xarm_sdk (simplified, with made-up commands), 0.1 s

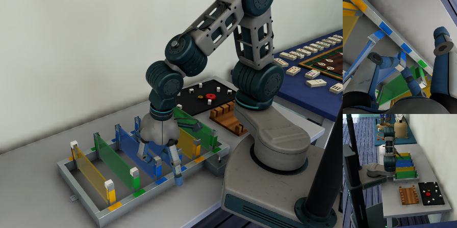R 358 163 109, 10 -4 -99, 38 93 0, 11, tips 0 -15 156, 99 0 156, 0 15 156, -109 0 150. Base. Camera 1 741 692, 40 -74 -54, -87 -49 2
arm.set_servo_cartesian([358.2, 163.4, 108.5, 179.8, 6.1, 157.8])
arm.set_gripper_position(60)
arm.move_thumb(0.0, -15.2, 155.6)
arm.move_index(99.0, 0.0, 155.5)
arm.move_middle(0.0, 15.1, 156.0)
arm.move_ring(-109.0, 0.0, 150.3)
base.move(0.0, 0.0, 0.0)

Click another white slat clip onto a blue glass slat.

arm.set_servo_cartesian([358.3, 161.7, 108.9, 180.4, 6.5, 157.3])
arm.set_gripper_position(58)
arm.move_thumb(0.0, -17.3, 155.6)
arm.move_index(98.6, 0.0, 155.7)
arm.move_middle(0.0, 16.6, 156.0)
arm.move_ring(-108.7, 0.0, 150.4)
base.move(0.3, 0.0, 0.0)
